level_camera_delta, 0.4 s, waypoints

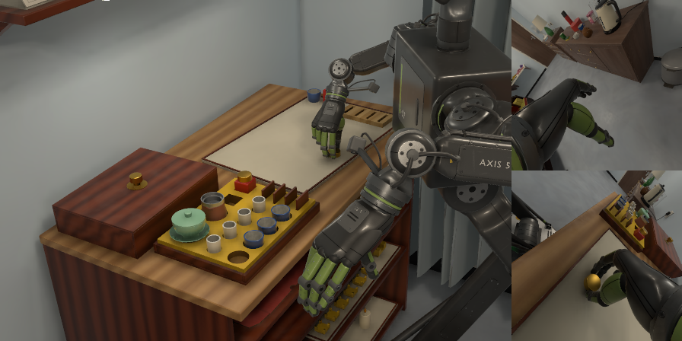R 165 927 1763, 0 100 0, -46 0 -89, 32, tips 15 19 125, 24 67 126, 6 66 126, -10 40 66, -22 39 60. L 85 652 818, 0 100 0, 89 0 46, 96, tips 15 12 123, 21 -106 124, 4 -106 125, -13 -107 122, -28 -104 102. Base. Camera 1750, -3 49 87, 100 6 0

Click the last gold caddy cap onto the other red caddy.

R500492500500500500482t502527493i498487497m500491496r500500497l501500497 L500500501 B500500500
